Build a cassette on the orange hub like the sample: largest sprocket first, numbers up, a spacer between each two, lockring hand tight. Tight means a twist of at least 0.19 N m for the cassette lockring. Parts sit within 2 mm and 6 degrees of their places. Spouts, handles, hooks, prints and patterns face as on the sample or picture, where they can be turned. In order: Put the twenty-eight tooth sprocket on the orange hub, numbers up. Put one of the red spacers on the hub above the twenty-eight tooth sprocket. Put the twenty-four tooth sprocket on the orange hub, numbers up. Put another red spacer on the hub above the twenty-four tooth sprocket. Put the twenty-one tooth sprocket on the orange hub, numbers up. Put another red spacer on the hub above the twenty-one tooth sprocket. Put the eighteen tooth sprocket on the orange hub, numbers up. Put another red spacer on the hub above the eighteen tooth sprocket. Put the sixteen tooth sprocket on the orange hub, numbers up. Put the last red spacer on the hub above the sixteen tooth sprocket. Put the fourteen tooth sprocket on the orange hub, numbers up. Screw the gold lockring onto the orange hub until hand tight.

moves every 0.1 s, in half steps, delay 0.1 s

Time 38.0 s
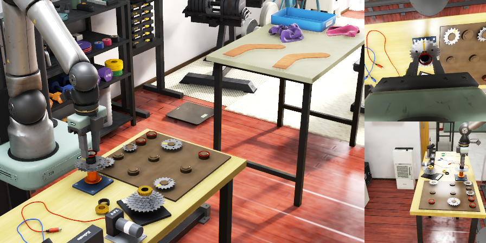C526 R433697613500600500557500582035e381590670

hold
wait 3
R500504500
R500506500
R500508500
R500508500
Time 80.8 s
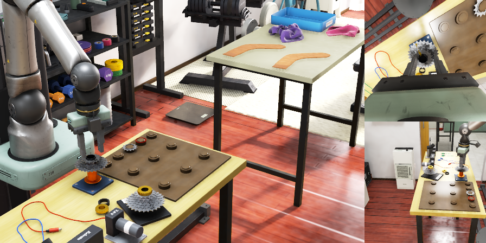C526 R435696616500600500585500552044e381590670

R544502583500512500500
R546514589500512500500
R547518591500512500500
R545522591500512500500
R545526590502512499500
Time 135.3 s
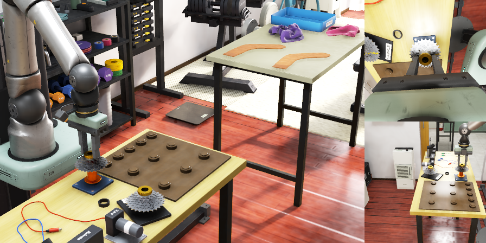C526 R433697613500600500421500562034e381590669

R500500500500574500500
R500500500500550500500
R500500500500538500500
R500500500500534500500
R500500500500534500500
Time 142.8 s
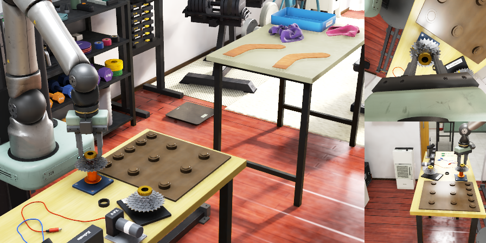C526 R434697613500600500599500511043e381590669

R500500500500396500500
R500500500500396500500
R500500500500396500500
R500500500500396500500
R500500500500398500500
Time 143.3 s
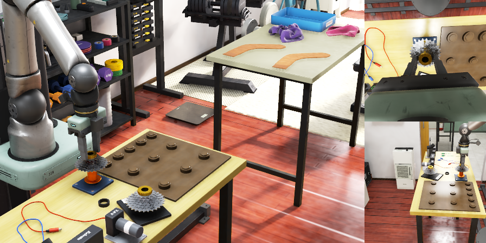C526 R434697613500600500545500589043e381590669

R500500500500398500500
R500500500500396500500
R500500500498396501500
R500500500498396501500
R500500500500396500500
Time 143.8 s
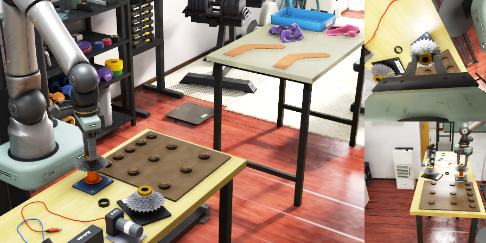C526 R434697613500600500451500587043e381590669

R500500500500396500500
R500500500500398500500
R500500500500398500500
R500500500500396500500
R500500500500396500500
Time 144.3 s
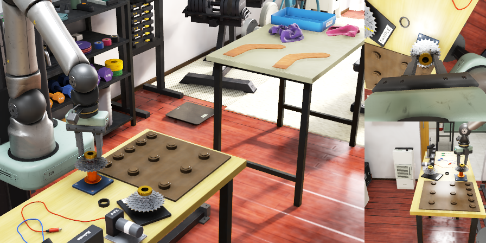C526 R434697613500600500400500508043e381590669

R500500500500408500500
R500500500500428500500
R500500500500456500500
R500500500500482500500
R500502500
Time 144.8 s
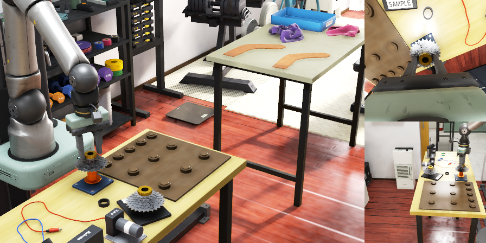C526 R434697613500600500416500445043e381590669

hold
R500500500500500500500
R500500500500500500460
R500500500500500500460
R500500500500500500466
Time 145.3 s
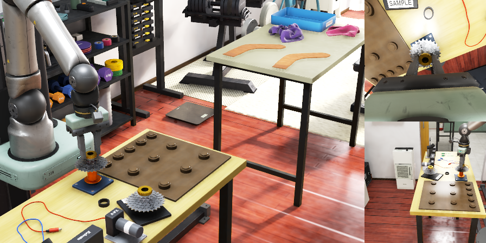C526 R434697613500600500417500445034e381590669

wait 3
R500500500500504500500
R500500500500522500500
R500500500500540500500
R500500500500542500500
R500500500500538500500
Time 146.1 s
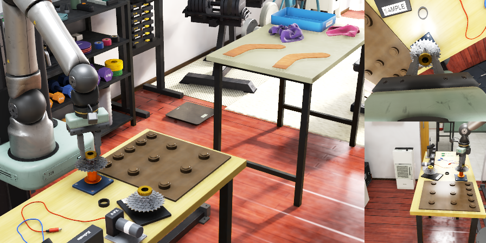C526 R434697613500600500407500462034e381590669

R500500500500536500500
R500500500500534500500
R500500500500534500500
R500500500500538500500
R500500500500562500500
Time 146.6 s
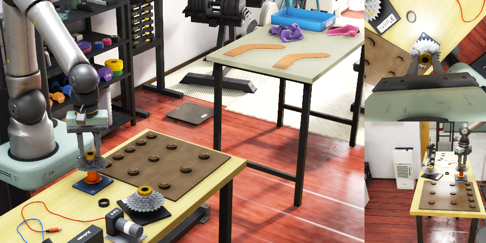C526 R433697613500600500400500495034e381590669

R500500500500590500500
R500500500500602500500
R500500500500604500500
R500500500500604500500
R500500500500492500500
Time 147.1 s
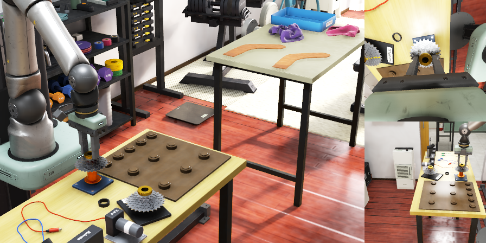C526 R433698613500600500430500571035e381590669

hold
hold
hold
hold
R500500500500524500500
R500500500500546500500
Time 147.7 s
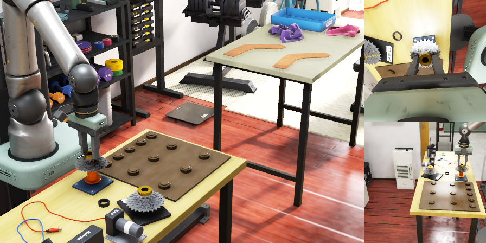C526 R433698613500600500421500561034e381590669

R500500500500552500500
R500500500500550500500
R500500500500544500500
R500500500500542500500
R500500500500538500500
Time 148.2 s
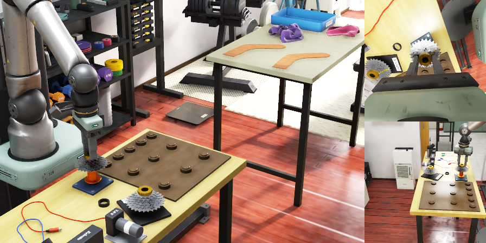C526 R433698613500600500452500588035e381590669

R500500500500532500500
R500500500500530500500
R500500500500526500500
R500500500500520500500
hold
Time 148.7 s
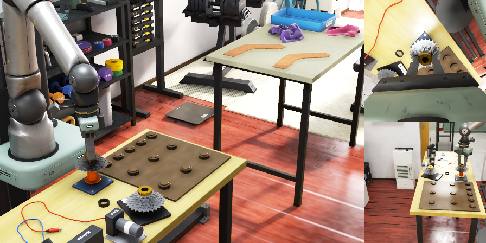C526 R434698613500600500474500597034e381590669

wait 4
R497502499
hold
hold
R500500500500500500500
hold
hold
hold
R500500500500500500518
hold
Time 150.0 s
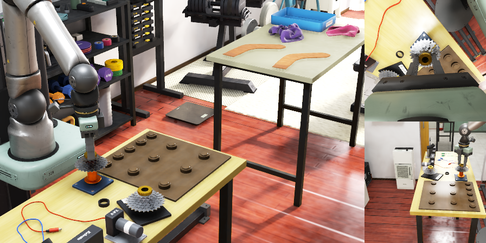C526 R434698613500600500477500597034e381590669

hold
hold
R500496500500502500500
R500484500500506500500
R497464499
R497440499
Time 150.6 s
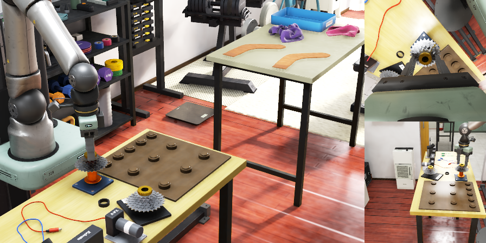C526 R434696613500600500479500598052e380590669

R500426500
R503428501
R500440500
R500458500
R500476500
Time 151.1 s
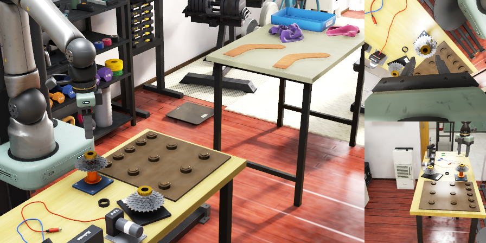C526 R433678613500600500479500598052e374590675

R500490500
hold
hold
hold
hold
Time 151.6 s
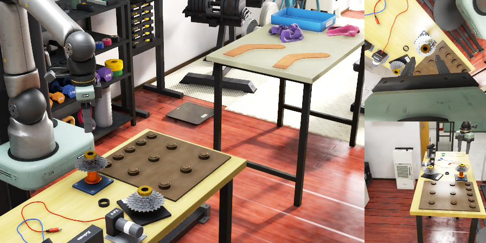C526 R433675613500600500479500598052e373590676

hold
hold
hold
hold
hold
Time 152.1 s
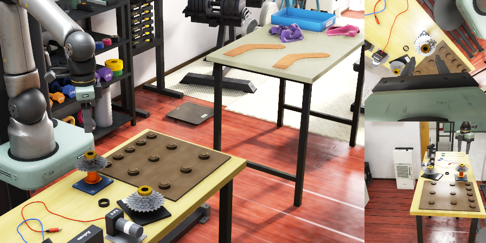C526 R433675613500600500479500598052e373590676

done
